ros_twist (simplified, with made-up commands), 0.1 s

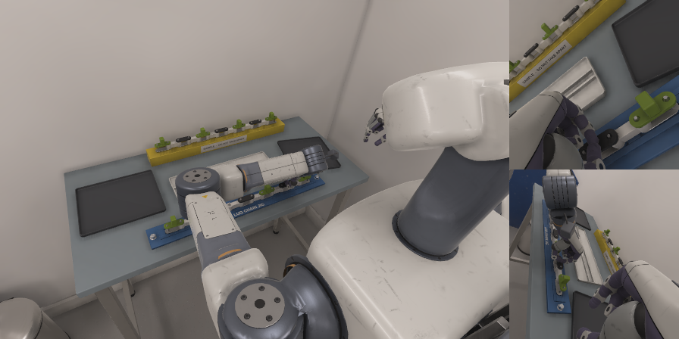R 418 -410 201, 13 22 -97, 48 84 26, 15, tips 15 26 124, 15 67 125, 6 44 74, -10 40 66, -21 39 59. L 498 -154 34, 0 -1 -100, -100 1 0, 0, tips 17 -40 106, 19 -51 107, 7 -44 72, -10 -40 64, -21 -39 58. Base. Camera -21 321 712, 62 -41 -67, -49 -87 8

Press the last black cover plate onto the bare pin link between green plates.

right_twist: {linear: {x: 0.000, y: 0.000, z: 0.000}, angular: {x: 0.00, y: 0.00, z: 0.00}}
right_gripper: {position: 0.014}
right_thumb: {thumb_x: 0.000, thumb_y: 0.000, thumb_z: 0.000}
right_index: {index_x: 0.000, index_y: 0.000, index_z: 0.000}
right_middle: {middle_x: 0.000, middle_y: 0.000, middle_z: 0.000}
right_ring: {ring_x: 0.000, ring_y: 0.000, ring_z: 0.000}
right_little: {little_x: 0.000, little_y: 0.000, little_z: 0.000}
left_twist: {linear: {x: -0.005, y: -0.002, z: -0.028}, angular: {x: 0.00, y: 0.00, z: 0.00}}
left_gripper: {position: 0.000}
left_thumb: {thumb_x: 0.000, thumb_y: 0.000, thumb_z: 0.000}
left_index: {index_x: 0.000, index_y: 0.000, index_z: 0.000}
left_middle: {middle_x: 0.001, middle_y: -0.001, middle_z: -0.016}
left_ring: {ring_x: 0.000, ring_y: -0.005, ring_z: -0.016}
left_little: {little_x: 0.000, little_y: 0.000, little_z: 0.000}
cmd_vel: {linear: {x: 0.000, y: 0.000}, angular: {z: 0.00}}
